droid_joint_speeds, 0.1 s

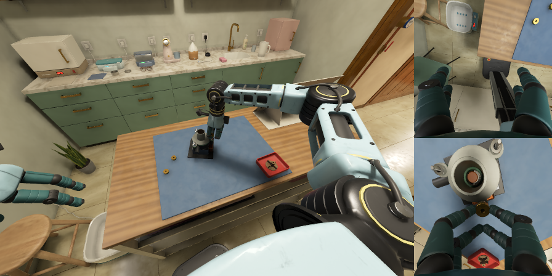R joints 96 56 -104 93 -88 81 -95, 508 -290 118, 1 0 -100, 66 -75 1, 17, tips 19 -17 130, 19 16 131, -19 6 127, -19 -6 127. L joints 130 63 -104 126 -63 97 -27, 352 213 296, 0 0 -100, 0 -100 0, 112, tips 19 66 131, 19 -66 131, -19 -66 131, -19 66 131. Torso joints 745. Base. Head -28 47. Camera 124 -38 586, 60 -33 -73, -47 -88 0

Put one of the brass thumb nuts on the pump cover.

[-0.01, -0.02, 0.02, 0.10, -0.06, 0.01, 1.80, 0.97, 0.000, 0.000, 0.000, 0.000, 0.000, 0.000, 0.000, 0.000, 0.000, 0.000, 0.000, 0.000, 0.00, 0.00, 0.00, 0.00, 0.00, 0.00, 0.00, 0.00, 0.000, 0.000, 0.000, 0.000, 0.000, 0.000, 0.000, 0.000, 0.000, 0.000, 0.000, 0.000, 0.000, 0.000, 0.000, 0.00, 0.00, 0.00]
